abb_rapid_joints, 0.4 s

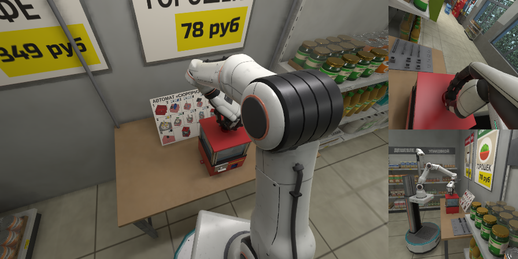R joints -28 22 97 -62 102 101, 553 122 287, 1 0 -100, -10 -100 0, 24, tips 22 41 176, 34 85 178, 9 87 178, -14 61 79, -31 59 72. Torso joints 574. Base. Camera 16 172 868, 63 12 -77, 19 -98 0
MoveAbsJ [-28.0,21.7,97.0,-62.2,101.9,101.5], vmax, fine, tool0;
g_MoveTo 23.5;
Set_thumb [22.3,41.2,175.6];
Set_index [33.8,85.4,178.0];
Set_middle [8.7,86.7,177.6];
Set_ring [-14.2,60.8,79.4];
Set_little [-31.2,59.1,72.0];
Set_torso [574.4];
Set_base [0.0,0.0,0.0];

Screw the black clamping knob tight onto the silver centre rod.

MoveAbsJ [-27.7,22.8,95.0,-61.7,104.7,102.0], vmax, fine, tool0;
g_MoveTo 8.7;
Set_thumb [27.1,59.8,170.2];
Set_index [32.0,72.9,174.3];
Set_middle [8.1,74.0,172.2];
Set_ring [-14.4,61.4,79.1];
Set_little [-30.6,59.1,72.0];
Set_base [-0.1,0.0,0.0];
